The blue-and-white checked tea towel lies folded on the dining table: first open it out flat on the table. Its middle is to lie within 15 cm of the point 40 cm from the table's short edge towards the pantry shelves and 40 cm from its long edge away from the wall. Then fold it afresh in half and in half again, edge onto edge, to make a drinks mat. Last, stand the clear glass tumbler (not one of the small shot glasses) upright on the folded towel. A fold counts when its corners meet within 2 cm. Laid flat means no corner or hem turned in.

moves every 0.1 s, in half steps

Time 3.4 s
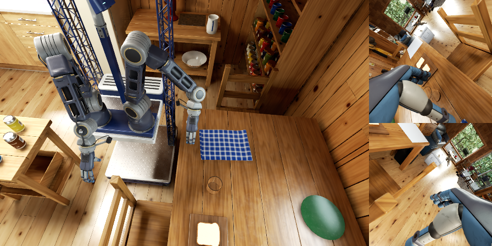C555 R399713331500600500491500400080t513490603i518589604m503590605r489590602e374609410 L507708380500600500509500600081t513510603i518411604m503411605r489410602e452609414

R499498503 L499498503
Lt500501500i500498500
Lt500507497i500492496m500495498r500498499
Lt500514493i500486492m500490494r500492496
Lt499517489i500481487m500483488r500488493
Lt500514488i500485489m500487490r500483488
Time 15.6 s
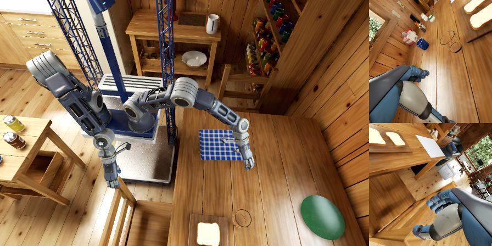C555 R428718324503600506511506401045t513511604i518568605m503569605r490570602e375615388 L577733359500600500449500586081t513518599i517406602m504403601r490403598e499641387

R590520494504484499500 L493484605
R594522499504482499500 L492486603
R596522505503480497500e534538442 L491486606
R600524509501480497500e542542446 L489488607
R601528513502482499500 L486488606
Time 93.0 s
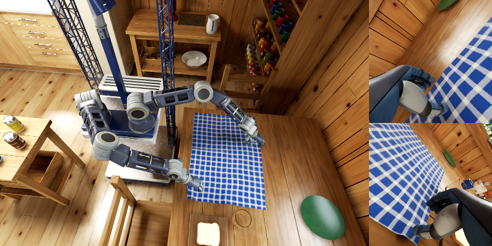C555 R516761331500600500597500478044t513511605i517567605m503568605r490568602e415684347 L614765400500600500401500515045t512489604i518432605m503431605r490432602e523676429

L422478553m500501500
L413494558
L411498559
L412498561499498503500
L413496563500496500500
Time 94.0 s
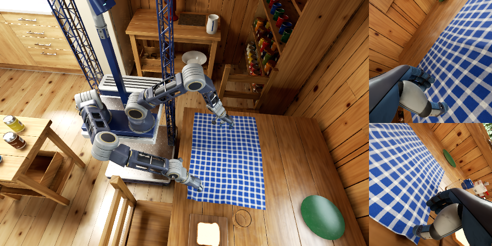C555 R515761331500600500597500478044t513511605i517567605m503568605r490568602e415684347 L569762431500600500401500512045t512489604i518432605m503432605r490432602e509645417

L414500562500498500500
L414498560
L414498560
L420498556
L429498550500498500500
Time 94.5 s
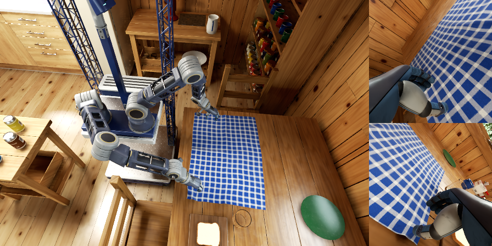C555 R515761331500600500597500478044t513511605i517567605m503568605r490568602e415684347 L547762447501600500401501512045t512489604i518432605m503432605r490432602e506641425

L449500536
L470500522
L486500509499500503500
hold
hold
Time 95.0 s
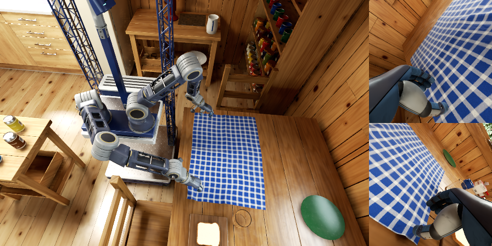C555 R515761331500600500597500478044t513511605i517567605m503568605r490568602e415684347 L539762452500600500401500511045t512489604i518432605m503432605r490432602e505641429

R523508500499496498500 L501508502
R549522499499492498500 L501518502
R564536499500490500500 L503532501
R570542499500488500500 L503538501
R549548501500492500500 L501542502
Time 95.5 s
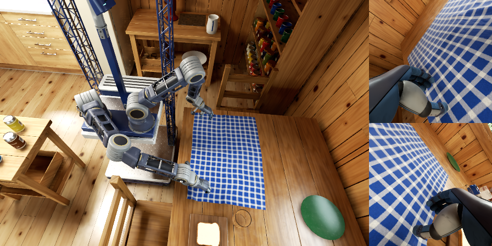C555 R529768330500600500599500485044t513511605i517567605m503568605r490568602e427700354 L540768452500600500401500511045t512489604i518432605m503432605r490432602e509647429

R517546500 L499542503
R501534497 L499536503
R500528500 L499530503
R501516502 L498518501
R499506503 L498506501
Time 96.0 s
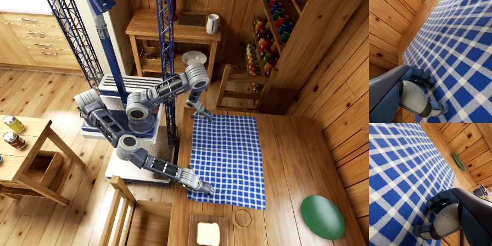C555 R531777330500600500599500486044t512510605i517567605m503568605r490568602e432709359 L540777453500600500401500511044t512490604i518433605m503433605r490432602e515655430

R487500505 L493504505500502500500t500499500
R470500511500504500500 L484504508500504500500
R455500517500506500500e453462454 L475504514500504500500
R447500518500506500500e451452456 L471504515501504502500
R447500518500506500500e458448469 L470504518501506502500t499502500
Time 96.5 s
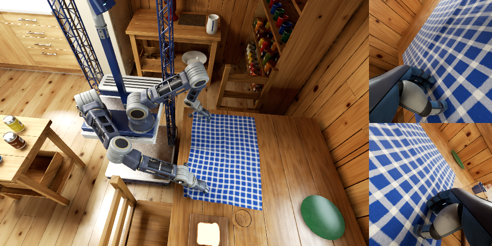C555 R523777333500600500599500483043t512512605i517567605m503568605r490568602e423701351 L537777455500600500401500513043t513487604i518432605m503432605r490432602e514655432

R448500520500506500500 L470504518500506500500t499503500i500501500
R446500520500506500500 L470504516498506501500
R445500519500506500500 L471504515499506503500i500502500e501510515
R446502520500506500500 L472504517501506502500t499503501
R448502520500506500500t501498499 L471504515500506500500t499503501i499502500m501501501
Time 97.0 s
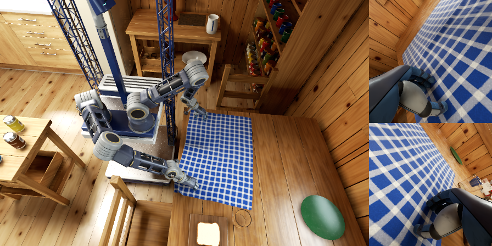C555 R510777338500600499597499477042t512513605i517567605m503568605r490568602e417684348 L530777459501600500402501519044t513488604i518432605m503432605r490432602e514656437

R451502518 L471504515500506500500
R458500514500504500500t501496500 L475504514t499504500i500501500
R472486511 L483490511501502502500i500499500m500501500
R489466506t500499500 L491470505t499504500
R511450496t499501500 L517452504t500501500i500499500
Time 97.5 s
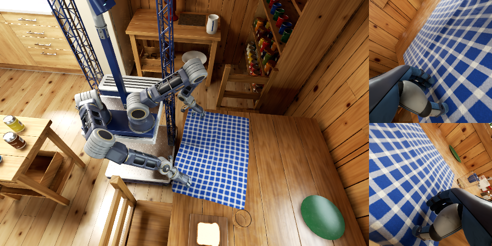C555 R501774341500600500597500474045t513509604i517568605m503568605r490568602e411677347 L526774461500600500402500522046t512491605i517433605m504432606r490432602e512654439

R532446484 L543448507500502500500t500499500
R548460475 L567462513t501498500
R560480471 L581482517
R565492467500498500500 L587494516
R566494466 L589496516498502501500t500499500
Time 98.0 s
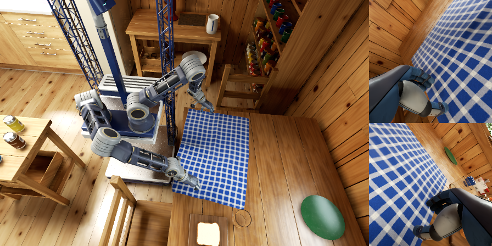C555 R514766334500600500597500475044t512511604i517568605m503568605r490568602e417681350 L544767464500600500403500523045t513490605i517432605m504432606r490432602e510649436

R562496466 L589494516
R559496469 L583496516
R547496476 L564496512
R530496484499498498500 L544496509
R515496490 L523498504
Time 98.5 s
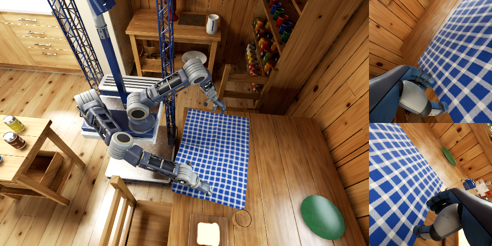C555 R528766326500600500597500476044t512511604i517568605m503568605r490568602e428697355 L564766467499600500403499524044t513489605i517432605m504432606r490432602e513654436

R505496496500500500500 L508498504
hold
hold
hold
hold
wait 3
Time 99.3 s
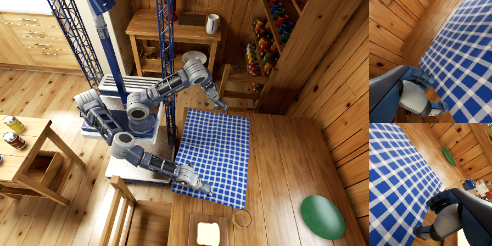C555 R529765326500600500597500476044t512511604i517568605m503568605r490568602e429698356 L565766467500600500403500524044t513489605i517432605m504432606r490432602e513654436

R501522497 L498522501500498500500
R504544494500502500500 L500544500500494500500
R505546496 L500546500500494500500
R503532497 L499534503
R502526499 L499528503499498498500
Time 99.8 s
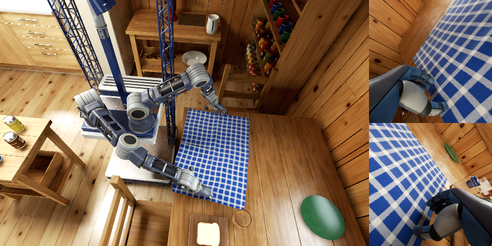C555 R530775324500600500597500475044t512511604i517568605m503568605r490568602e432706359 L565775467500600500402500520044t513489605i517432605m504432606r490432602e516661437

R501520502 L499522503
R499510503 L499510503
Lm499499500
R498500501
hold
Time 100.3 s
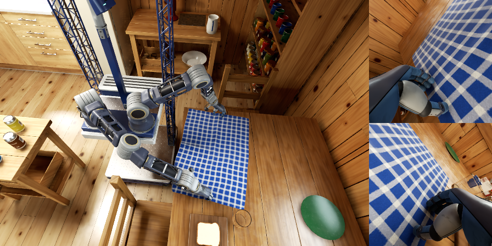C555 R530777324500600500597500475044t512511604i517568605m503567605r490568602e433708360 L565777467500600499402500520044t513489605i517432605m503433605r490432602e517663438

hold
Rt500505500i500495500m500496500r500495500 Lt499495500i500505500m500504500r500505500
Lm500505500
Ri500495500m500496500r500495500 Li500505500r500505500
Rt500504500i500495500m500496500r500495500 Lt500495500i500505500m500505500r500505500
Ri500495500m500496500r500495500 Li500505500m500505500r500505500
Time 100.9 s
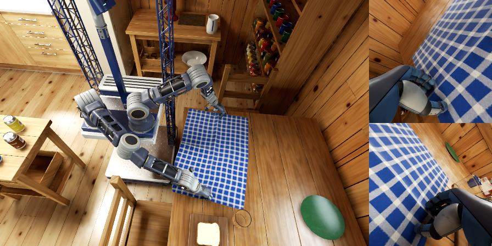C555 R530777324500600500597500475035t512515604i517562605m503563605r490562602e433709360 L565777467500600500402500520037t513487605i517438605m503438605r490438602e517663438

R499500503t500504500i500495500m500496500r500495500 Lt500495500i500506500r500506500
Rt500504500i500495500m500496500r500495500 Lt500494500i500506500m500504501r500506500
Rt500504500i500495500m500496500r500495500 Li500506500m500504501r500506500
Rt500504500i500495500m500496500r500495500 Lt500493500i500506500m500505500r500506500
Rt500504500i500495500m500496500r500495500 Lt500493500i500506500m500506500r500506500
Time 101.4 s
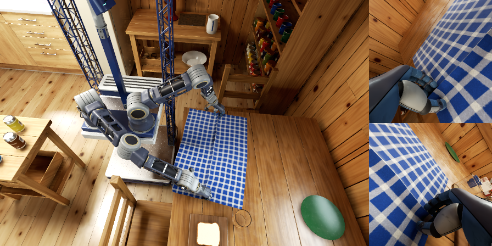C555 R530777324500600500597500475024t512520604i517556605m503557605r490554602e433709360 L565777467500600500402500520026t513483605i517446606m503445605r490447602e517663438

Rt500504500i500495500m500496501r500495500 Lt500492500i500507500m500505500r500506500
Rt500504500i500494500m500496501r500495500 Lt500492499i500507499m500505500r500506500
Rt500505500i500494500m500496500r500495500 L498506501t500491499i500507499m500505500r500506500
Rt500505500i500494500m500495500r500495500 Lt500492500i500507500m500505500r500506500
Rt500505500i500494500m500495500r500495500 Lt500493500m500505500r500506499
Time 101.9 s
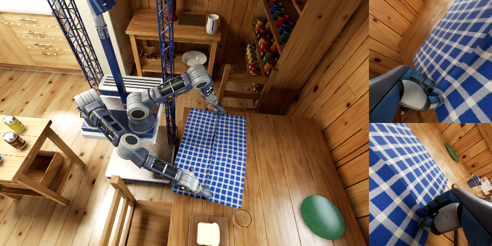C555 R530777324500600500597500475011t513526604i518548606m503550605r490547602e433709360 L565777467500600500402500520009t512475605i517455606m504453605r490456603e517663438

Rt500505500i500493499m500495500r500495500 Lt500498499i500505499m500505500r500506499
Rt500505500i500493499m500495500r500495500 Li500506499m500506500
Rt500505500i500494498m500495500r500495500 L498506501500500500500m500506500
Rt500506500i500495499m500495500r500496500 Lt501496499i500502499
Rt500507500m500494500 Lt502480494i499507497m500504497
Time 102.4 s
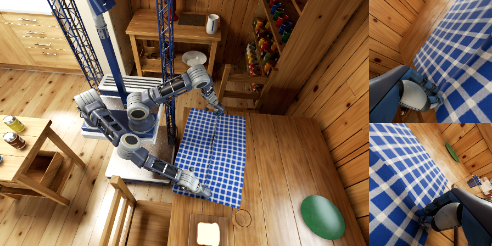C555 R530777324500600500597500475001t513529605i518542605m503544606r490540603e433708360 L566777467500600500402500520003t512476605i517461604m503460606r490462602e517663438

Rt500503499m500494500 Lt505465484i498515491m501507494
Rt501514496i499494498m500496498 Lt507457474i498522486m501510492
Rt503532486i498484493m501491495
Rt506545474i497476487m501488492
Rt507547469i497474484m501486491 Lm500512493
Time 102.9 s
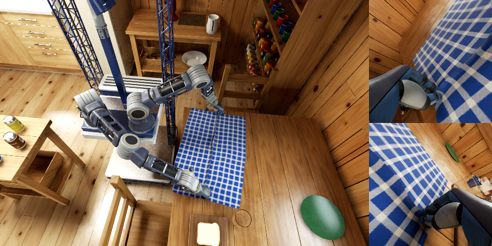C555 R530777324500600500597500475000t512530606i517541605m504543606r490538602e433708360 L565777467500600500402500520000t513470604i517460605m504459604r490462602e517663438

Lt506460475i497524485
hold
Lm501513493
hold
Lt506459474
Li496525484
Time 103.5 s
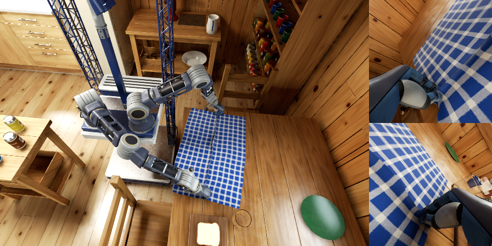C555 R530777324500600500597500475000t512531606i518542605m504543606r490538602e433708360 L565777467500600500402500520000t514469604i518459605m503461604r490462602e517663438

hold
Lm502512493
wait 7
R497500503 L497500499
R499486503 L497488499
R499470503 L498472501
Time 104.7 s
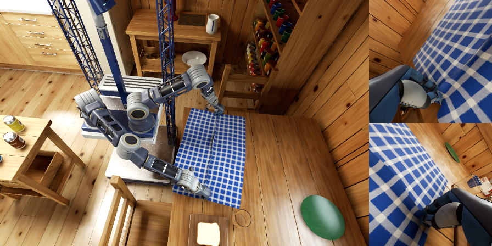C555 R530776324500600500597500475000t512531606i518541605m504544607r490538602e433708360 L565776467500600500402500520000t514469604i518459605m503462604r490462602e517662437

R498458501 L499458503t505460474
R498454501 L499454503
R498458501e488478492 L498458501
R498464501 L498466501
R498478501 L499478503
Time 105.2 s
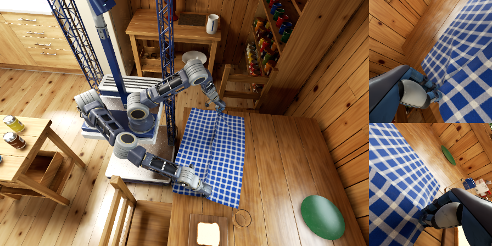C555 R530766324500600500597500475000t512531606i518541605m504544607r490538602e431701358 L565766467500600500402500520000t514468604i518459605m503462604r490462602e513654436

R499490503m501483490
hold
hold
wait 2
R506480500496502495500 L504480500
R516458498491502488500 L512460498
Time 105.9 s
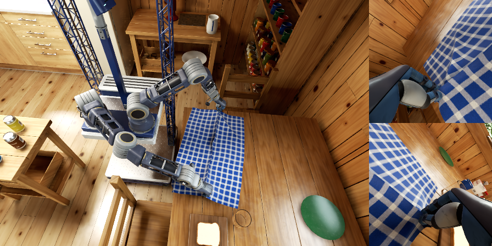C555 R531762324503600498597497474000t512531606i518541605m503544607r490538602e431699357 L566762467500600500402500520000t514468604i518459605m503462604r490462602e512653436

R524436495489502481500 L520438497
R532422494487504477500 L526424496
R537414495485504476500 L528416496
R537414497485504476500 L528416496
R536414493485506476500 L528414496e483462478
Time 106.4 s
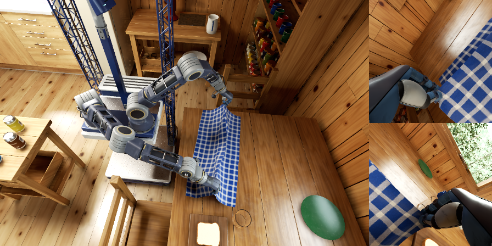C555 R541742321523596485593474473000t512531606i518541605m503545607r490538602e430688358 L573742465500600500402500520000t514468604i518459605m503462604r490462602e506643431

R537416495485504476500 L528414496
R539416496486504473500e514468520 L528414496
R536418493486504473500e517476522 L528418494
R537414495485504476500e519476529 L528416496500498500500
R534422494485504478500 L526422496
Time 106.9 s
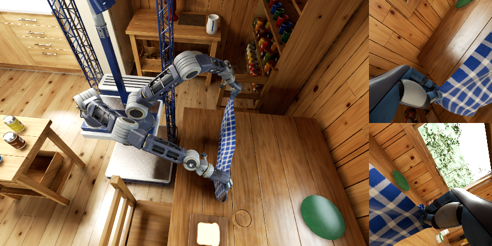C555 R552719319543586471583450475000t512531605i518541605m503545607r490538602e434678364 L581720463500600500402500519000t514468604i518459605m503462604r490462602e502636425

R526442496489504483500 L518442497
R515462499494504489500 L510462498
R506480500496502495500 L504480500
hold
hold
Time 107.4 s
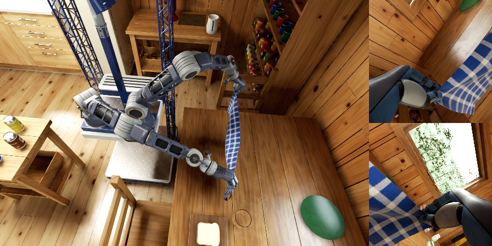C555 R556713318548581466579444476000t512531605i518541605m503545607r490538602e437677368 L584713462500600500402500519000t514468604i518459605m503462604r490462602e501635423

hold
hold
R499496503
hold
hold
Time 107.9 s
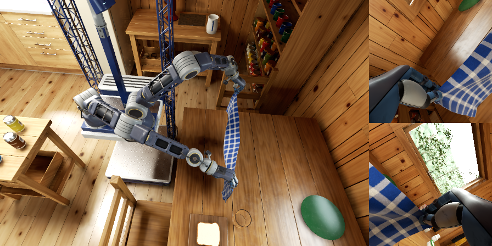C555 R556712318548581466579444476000t512531605i518541605m503545607r490538602e438677369 L584713463500600500402500519000t514468604i518459605m503462604r490462602e501635423

hold
hold
hold
hold
L499498503
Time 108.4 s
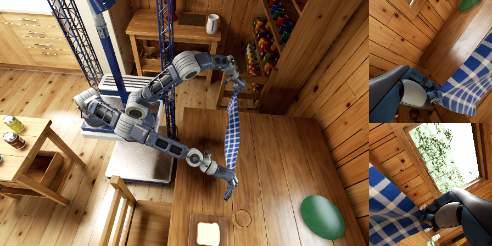C555 R556712318548581466579444476000t512531605i518541605m503545607r490538602e438677369 L584713463500600500402500519000t514468604i518459605m503462604r490462602e501635423

hold
hold
hold
hold
hold
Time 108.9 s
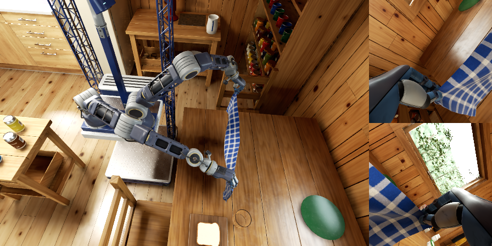C555 R556712318548581466579444476000t512531605i518541605m503545607r490538602e438677369 L584713463500600500402500519000t514468604i518459605m503462604r490462602e501635423

hold
hold
hold
hold
hold
hold
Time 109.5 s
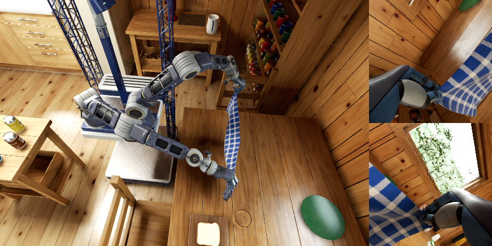C555 R556712318548581466579444476000t512531605i518541605m503545607r490538602e438677369 L584713463500600500402500519000t514468604i518459605m503462604r490462602e501635423

hold
hold
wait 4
R494522502501500504500 L494524502
R490548502505498509500 L489548504
R480556503508496516500 L477556507
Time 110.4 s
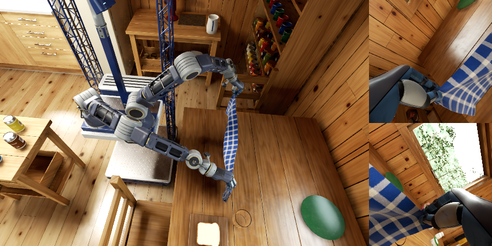C555 R554720318544584469582448475000t512531605i518541605m503545607r490538602e437679368 L583720463500600500402500519000t514468604i518459605m503462604r490462602e502637424

R471548502510496522500 L469550508
R463546505514494525500 L460550508
R454550509518492530500 L452552509
R448550509519490533500 L443552513
R445552512519488533500 L441554514
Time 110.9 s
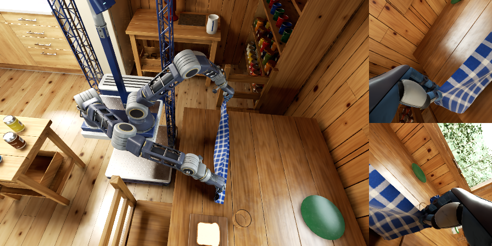C555 R543734320522597485594475475000t512531606i518541605m503545607r490538602e432685360 L570734465500600500402500519000t514468604i518459605m503462604r490462602e502637428

R444554510518490530500 L441556514e496500529
R444554510513492523500 L442556511
R442554511511494517500 L440554512
R441554509509496512500 L440556512
R442554511506496511500 L443556513
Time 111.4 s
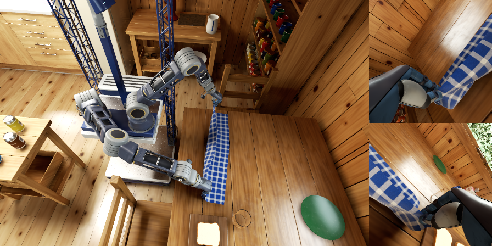C555 R527750323505600497598495480000t512531605i518541605m503545607r490538602e424687353 L555750468500600500402500519000t514468604i518459605m503462604r490462602e503639435

R445556512505496509500 L442556511
R444556510505498509500e462506474 L442556511
R442554511e458502473 L443556513
R440554512 L441556514e523540521
R438552512 L438552512e531546510
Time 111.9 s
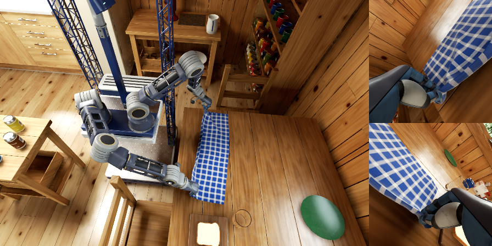C555 R511765326500600500598500481000t512531605i518541605m503545607r490538602e414686346 L539765471500600500402500519000t514468604i518459605m503462604r490462602e507647441

R438544512 L438544512e526542512
R438532512 L437534513e515534518
R440520512 L438524512e513532512
R445512512 L445514512e513526506
R459508509 L460508508e507516508
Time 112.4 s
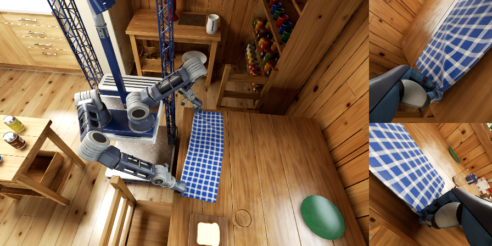C555 R496772329500600500598500481000t512531605i518541605m503545607r490538602e406678344 L524773474500600500402500519000t514468604i518459605m503462604r490462602e512656444

R479502506 L481502505
hold
hold
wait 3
Rt507543473i497477487m501484491r499501500 Lt505462476i496524486m501509494r500499501
Rt503525488i499492496m500497496r499511501 Lt502478489i498509495m500497499r499491502
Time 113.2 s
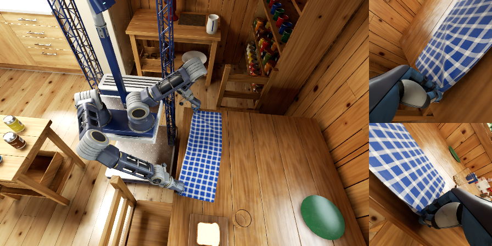C555 R495773330500600500598500481000t512531605i518541605m503545607r490538602e405676344 L523773474500600500402500519000t514468604i518459605m503462604r490462602e513657445

Rt501496498i500514501m500514499r499521502 Lt499506499i500484501m500482501r499477502
Rt500480499i500525501m500519499r500526500 Lt499520500i500475500m500474501r498473500
Rt500475499i500523499m500517499 Lt499526501i500476499m501478500r500480499
Rt500481500i500517498m500513499r501510498 Lt499519502m500484500r501490498
Rt500493500i500506499r501505499 Lt500507501i500495500m500494500
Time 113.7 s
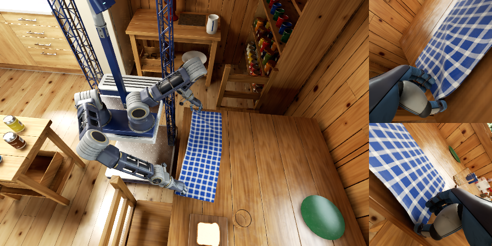C555 R495773330500600500598500481040t513512604i518566605m503564605r489566603e405676344 L523773474500600500402500519042t512488604i518433605m504434605r488434603e513657445

Rm500503500 Lt500501500
Li500501500
hold
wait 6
R499490503 L496490501
R498468501500498500500 L496470501500498500500
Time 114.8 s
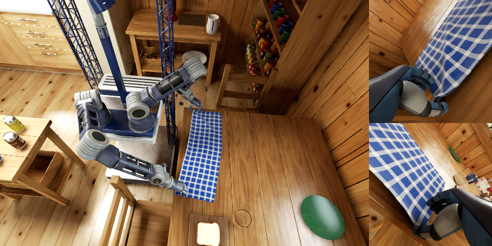C555 R495772330500600500598500481044t513511604i518568605m503568605r490568602e405676344 L522772474500600500402500519044t512489604i518433605m503432605r489432602e512656445

R497450503500496500500 L497452499500496500500
R496442512500492500500 L501444491500494500500
R502448527500484500500 L508448476500484500500
R507468547500470500500 L521468449500468500500
R513488563500456500500 L533488428500456500500
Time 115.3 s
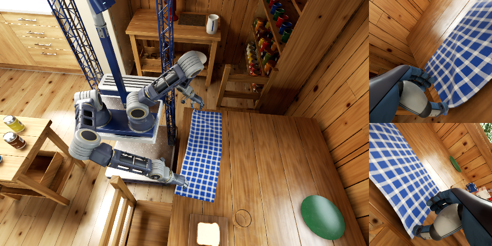C555 R495760335500600500600500494044t513511604i518568605m503568605r490568602e399674342 L525760468500600500400500505044t512489604i518433605m503432605r489432602e507643435

R516498575500450500500 L539500415500450500500
R518502581500450500500 L541504410500450500500
R519506585500448500500 L541506410500450500500
R519506585500448500500e523562500 L541506410500448500500
R516506584499450498500 L542506412500448500500
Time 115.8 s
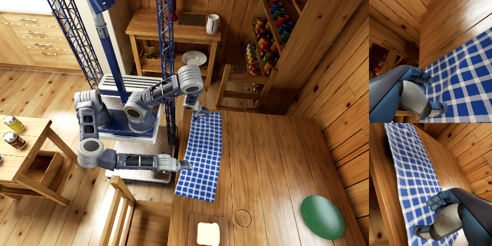C555 R501761357500600500591500541044t513511604i518568605m503568605r490568602e401689340 L535762444499600500409499459044t512489604i518433605m503432605r489432602e505641404

R516506584499450498500 L541506410499450498500
R518506583500448500500 L541506410501450497500
R519506585500448500500 L543506409502448499500
R518506583500450500500 L543506409500448500500
R518506583500450500500 L542506407500450500500
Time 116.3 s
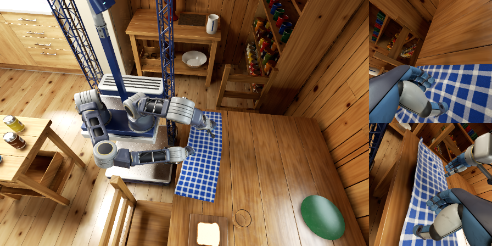C555 R506763379500600500562500578044t513511604i518568605m503568605r490568602e414699345 L547764419500600500438500422044t512489604i518433605m503432605r489432602e494652366

R518504583500450500500e560532539 L540506408500450500500e444598380
R516506582500450500500e559528544 L539504411500452500500
R516506575498454501500e556520547 L535504418500454500500
R514502561498464501500 L528504432500462500500
R507502542500476500500 L518502457500474500500
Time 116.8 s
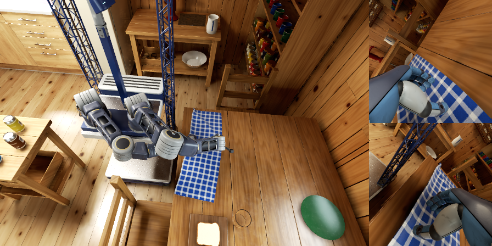C555 R511765398500600500524500597044t513511604i518568605m503568605r490568602e429705357 L557765396500600500476500403044t512489604i518433605m503432605r489432602e484675345

R504500522500486500500 L507500478500486500500
R502498510
R500498504 L500498500
hold
hold
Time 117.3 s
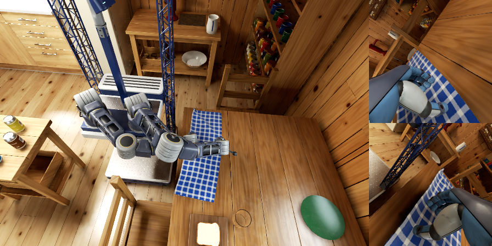C555 R511765401500600500518500598044t513511604i518568605m503568605r490568602e432706359 L558766393500600500482500402044t512489604i518433605m503432605r489432602e484678344

hold
R498516501 L498516505
R498532501499498498500 L498532505
R498538501 L498536505
R498532501 L498530505
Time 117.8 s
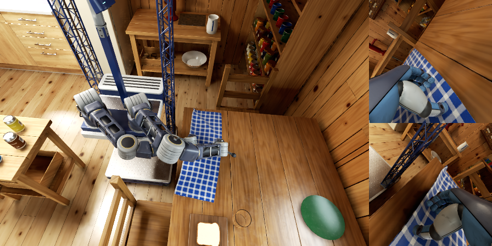C555 R511772401500600500517500599044t513511604i518568605m503568605r490568602e432709360 L558772393500600500482500402044t512489604i518433605m503432605r489432602e486682344

R498526501 L499524503
R498520501 L499518503
R498516501 L499514503
R498512501 L499512503
R498506501 L498508501
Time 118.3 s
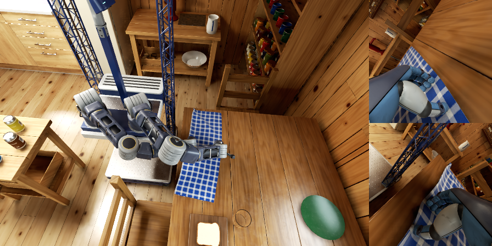C555 R511777401500600500517500599044t513511604i518568605m503567605r490568602e432712360 L558777394500600500482500402044t512490604i518433605m503433605r489432602e487685344

hold
L498502501t500499500
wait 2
Ri500499500 L498494501
L498488501
Rm500500501 L497488499
L497494497
